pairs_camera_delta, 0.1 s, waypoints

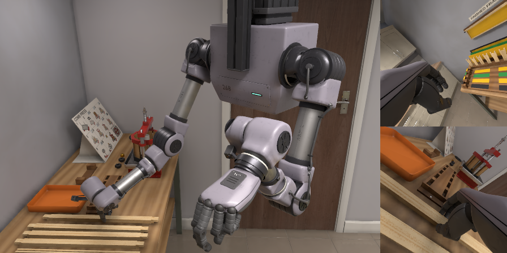R -343 366 1290, 3 93 36, 6 -36 93, 19, tips 15 29 124, 22 63 125, 5 63 125, -12 43 56, -28 41 50. L 39 208 586, -15 98 12, 73 3 68, 22, tips 15 -28 124, 22 -66 126, 5 -65 125, -11 -40 66, -27 -37 60. Base. Camera 815, -3 -93 -36

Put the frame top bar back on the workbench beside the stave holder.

R: position x=-23 y=+4 z=+3 rotation rx=-0.1 ry=+0.0 rz=-0.1 grip=-15 thumb thumb_x=+4 thumb_y=+29 thumb_z=-11 index index_x=-1 index_y=-18 index_z=-7 middle middle_x=+0 middle_y=-13 middle_z=-6 ring ring_x=+0 ring_y=-1 ring_z=+0 little little_x=+0 little_y=-1 little_z=+1 | L: position x=+0 y=+0 z=+0 rotation rx=+0.0 ry=+0.3 rz=+0.4 grip=+1 thumb thumb_x=+0 thumb_y=+0 thumb_z=+0 index index_x=+0 index_y=-1 index_z=+0 middle middle_x=+0 middle_y=+0 middle_z=+0 ring ring_x=+0 ring_y=+0 ring_z=+0 little little_x=+0 little_y=+0 little_z=+0 | base forward=+0 left=+0 turn_left=+0.0
